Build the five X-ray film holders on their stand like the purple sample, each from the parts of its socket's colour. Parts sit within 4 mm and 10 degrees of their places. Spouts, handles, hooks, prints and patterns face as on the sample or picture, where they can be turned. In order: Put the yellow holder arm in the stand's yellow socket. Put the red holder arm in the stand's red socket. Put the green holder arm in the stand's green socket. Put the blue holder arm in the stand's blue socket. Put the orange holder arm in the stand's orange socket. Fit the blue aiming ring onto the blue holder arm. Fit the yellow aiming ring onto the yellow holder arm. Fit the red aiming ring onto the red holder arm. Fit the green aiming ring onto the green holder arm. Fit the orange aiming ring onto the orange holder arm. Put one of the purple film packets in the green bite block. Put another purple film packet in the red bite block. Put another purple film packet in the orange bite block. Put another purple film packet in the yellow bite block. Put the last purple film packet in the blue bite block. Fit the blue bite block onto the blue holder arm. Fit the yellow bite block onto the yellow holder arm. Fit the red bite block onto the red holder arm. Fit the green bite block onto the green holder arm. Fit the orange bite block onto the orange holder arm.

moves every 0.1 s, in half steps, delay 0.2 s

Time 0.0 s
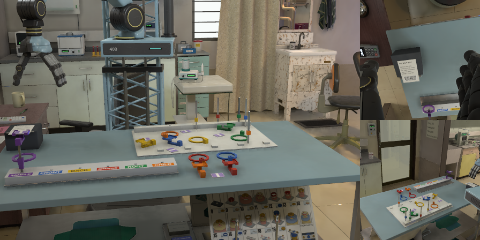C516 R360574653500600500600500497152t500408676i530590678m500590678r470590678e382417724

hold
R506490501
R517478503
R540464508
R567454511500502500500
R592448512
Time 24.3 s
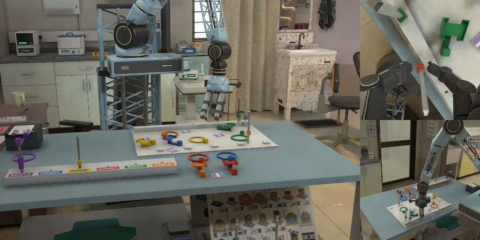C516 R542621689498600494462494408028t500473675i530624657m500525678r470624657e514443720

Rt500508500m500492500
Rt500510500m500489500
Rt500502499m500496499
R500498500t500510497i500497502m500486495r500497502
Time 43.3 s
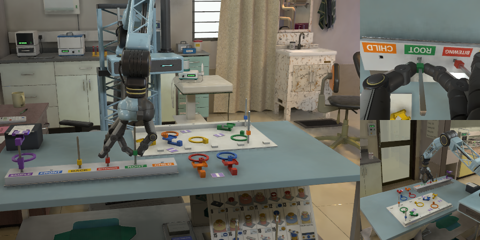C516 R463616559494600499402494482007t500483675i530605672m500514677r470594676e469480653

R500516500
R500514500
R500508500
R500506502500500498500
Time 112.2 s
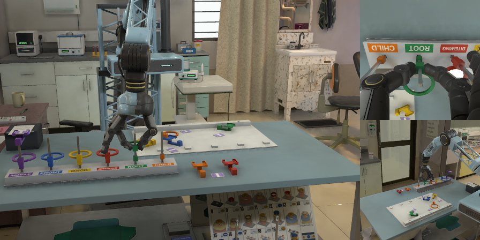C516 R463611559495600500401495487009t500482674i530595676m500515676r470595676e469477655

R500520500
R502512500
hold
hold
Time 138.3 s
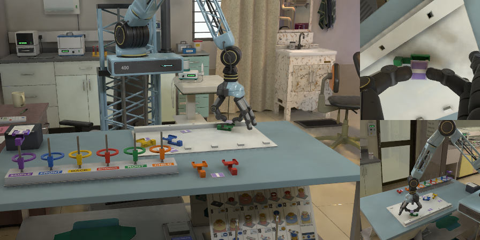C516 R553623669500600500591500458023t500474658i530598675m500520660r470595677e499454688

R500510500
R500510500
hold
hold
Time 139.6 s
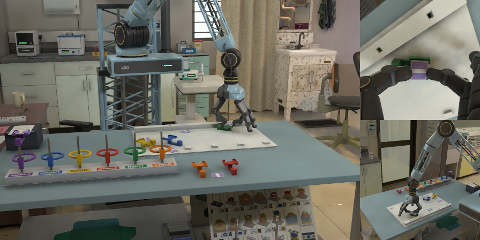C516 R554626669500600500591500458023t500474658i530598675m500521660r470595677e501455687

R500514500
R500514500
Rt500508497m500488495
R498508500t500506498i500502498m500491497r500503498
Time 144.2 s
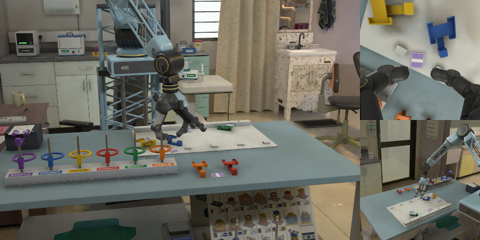C516 R492623609503600502579497562036t500469657i530624657m500529660r470625657e431468658

R500500502500500500500
hold
hold
R500508500
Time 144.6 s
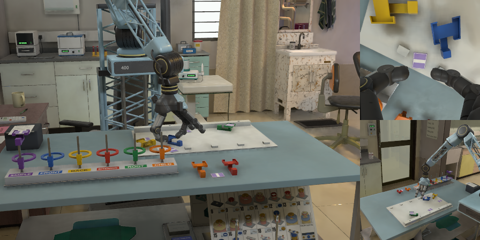C516 R492623609502600502578497562036t500469657i530624657m500529660r470625657e430469657

R500524500
R500538500
R500540500
R500534500
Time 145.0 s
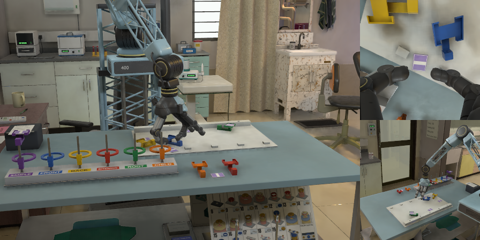C516 R492627608503600502578497562036t500469657i530624657m500529660r470625657e431471655

R500526502
R500516502
hold
hold
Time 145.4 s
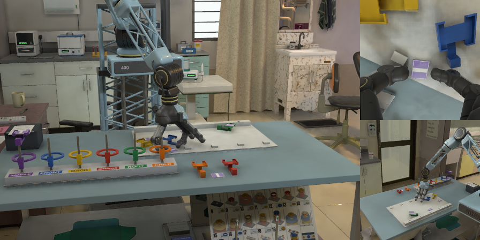C516 R492633608503600502578497562036t500469657i530624657m500529660r470625657e432475653

Rt500500501
R500502500t500503500m500496500
Rt500505500m500495500
hold
R500502502500500500500m500495500
Rm500495500
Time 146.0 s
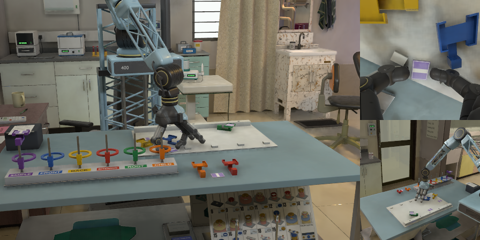C516 R492633608502600502578497562031t500471657i530624657m500525660r470625657e433475653

Rt500502500m500495500
Rt500503500m500495500
Rt500500501m500499500
R500494500t500501499i500499501m500497498r500499501
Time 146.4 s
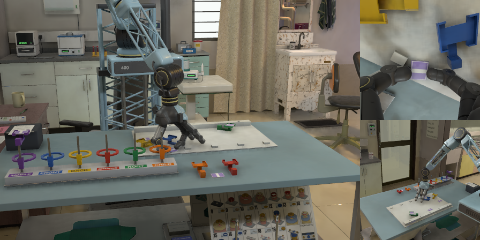C516 R492633608502600502578497562024t500474657i530624657m500521660r470625657e433475653

R502484498500504500500t500503498i500493506m500493496r500493505
R509474493500512500500t500505497m500491495r500493506
R520468484500522500500t500504498i500492506m500494497r500492506
R533470471500538500500t500503499i500492506m500495498r500492506
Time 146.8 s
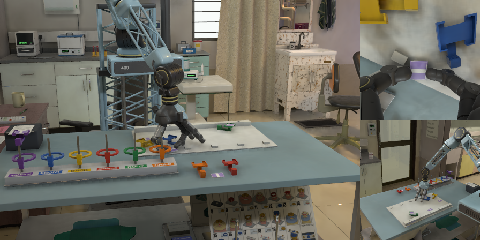C516 R492632608502600502579497562023t500473658i530623659m500520660r470623658e433474653

R542470462500552500500i500492506m500494498r500492506
R549472457500560502500t500504498i500492505m500493497r500492505
R553474453500564502500t500505498i500492505r500492505e555502498
R556480452500566500500t500506497i500492505m500492496r500492505
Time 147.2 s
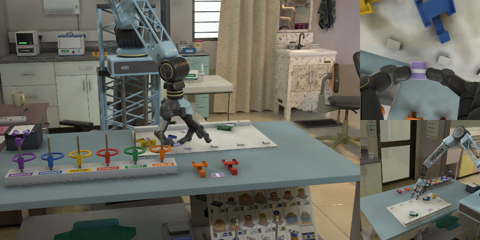C516 R498626603503600501592497539023t500473658i530613666m500520660r470613666e439471655

R553484453500566500500i500492505r500492505
R553486453500564502500t500507497i500492505m500490496r500492505
R555488454500564502500i500494503r500493504
R555490454500566500500
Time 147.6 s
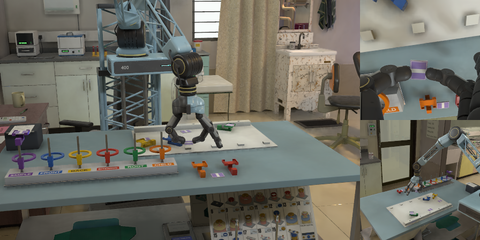C516 R509621593502600500600498493023t500473658i530603672m500520660r470604672e451472654

R553492453498566500500
R556492452498566502500i500498500r500499500
R556496452500566502500
R553500453500566500500i500498501r500499500
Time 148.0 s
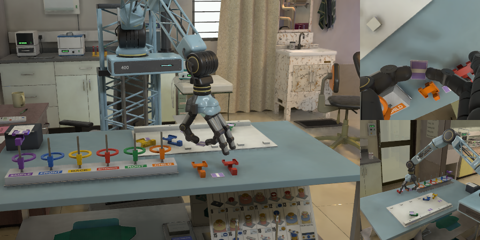C516 R522619582501600500582499442023t500474658i530597675m500520660r470597676e468478654

R551502453500566500500r500498500
R551504455500562500500
R549512459500558500500
R538518468498546500500
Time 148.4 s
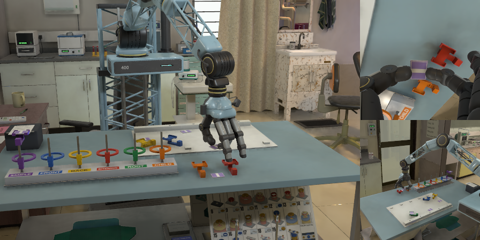C516 R534618572500600500545500411023t500474658i530595676m500520660r470595676e481488652

R525522477498532500500
R513522487498516500500
R504522496
R500512500i500499500m500491496
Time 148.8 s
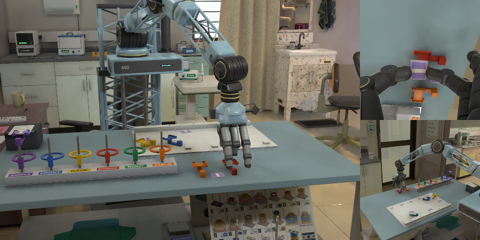C516 R540621566500600500518500402023t500474658i530595676m500520660r470594676e487496652

Rt500504498m500494497
Ri500503499m500495498r500503499
R500500500i500505497r500505498
Ri500506497r500506498e494502497
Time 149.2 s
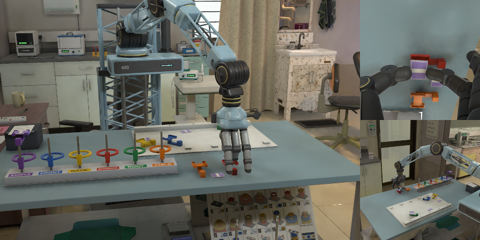C516 R541624566500600500516500401023t500474658i530594677m500520660r470594676e488498651

Ri500505497r500505498
R498502500
R502506498
R502512498
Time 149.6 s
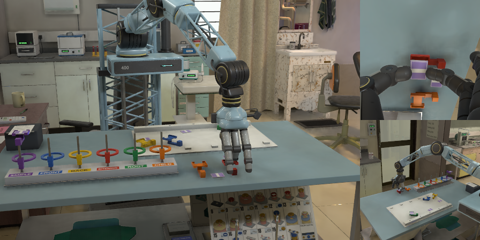C516 R541625566500600500516500401023t500474658i530600674m500520661r470601674e487499651

R500514498
hold
R500502500500502500500
hold
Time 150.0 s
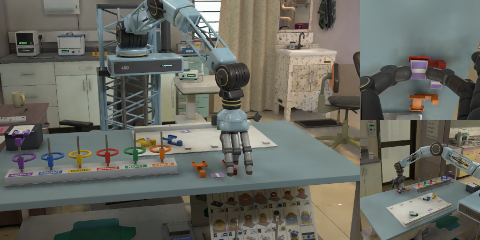C516 R541627565500600500516500401023t500474658i530601673m500520661r470601673e487500650

hold
hold
R498500500500498500500i500499501m500493497
R498504500i500497502r500497501
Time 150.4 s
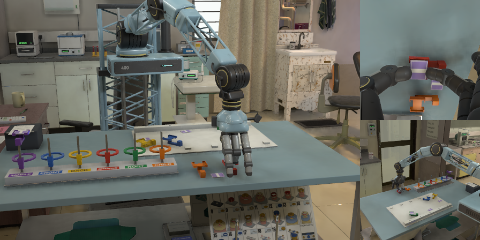C516 R541627565500600500515500401023t500474658i530601673m500520661r470601673e488501650

R500508502t500505498i500495503r500496502
R500508502i500495502r500495502
R500512500m500492496
R500516500t500506498i500498501m500491496r500497501
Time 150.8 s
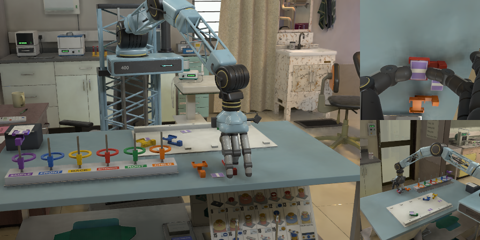C516 R541628565500600500516500401023t500474658i530598675m500520661r470598675e488501650

R500516500t500507497m500490495
Rm500489496
R498508502t500505499i500502499m500493498r500503499
R498504502t500504499i500508496m500495499r500509496
